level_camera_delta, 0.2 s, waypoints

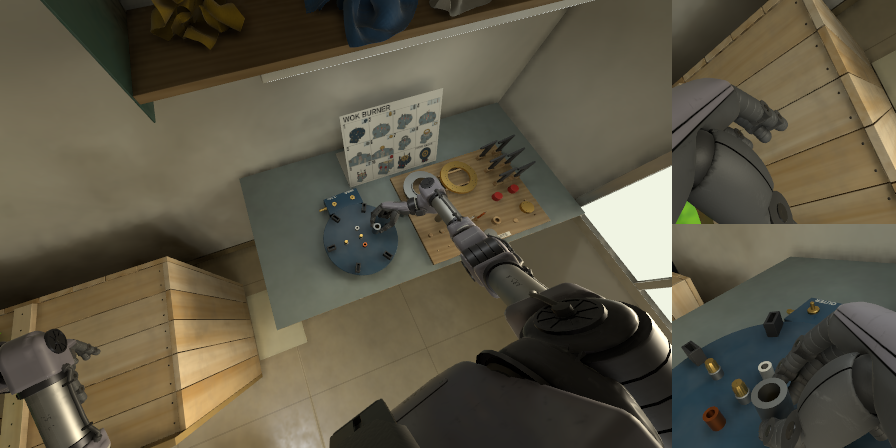R 156 866 326, -49 65 -58, -76 0 65, 20, tips 15 28 124, 22 64 125, 5 62 125, -12 43 56, -28 40 51. L -577 651 -118, 10 81 -57, 56 -52 -65, 96, tips 15 12 123, 26 -105 124, 5 -106 125, -16 -106 122, -40 -102 103. Base. Camera 943, 0 93 36, 100 0 0

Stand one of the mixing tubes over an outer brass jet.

R500506500500500500485t503523492i499489496m500488495r500500500l500500500 L500500500 B500500500
